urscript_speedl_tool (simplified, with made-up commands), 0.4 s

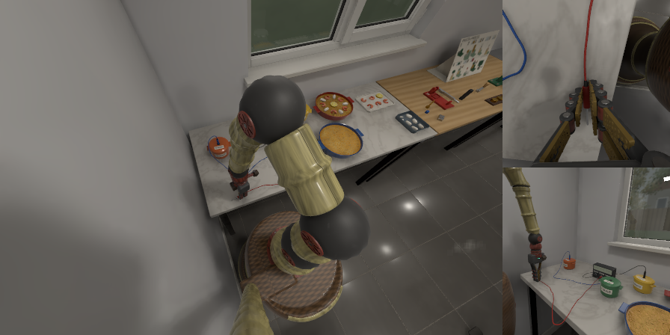R -48 869 343, 0 100 0, 52 0 -85, 11. Camera 888, 0 86 50, 100 0 0

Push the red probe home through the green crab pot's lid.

speedl(in_tool([0.001, 0.000, -0.026, 0.00, 0.00, 0.00]), a=5)
rq_move(254)
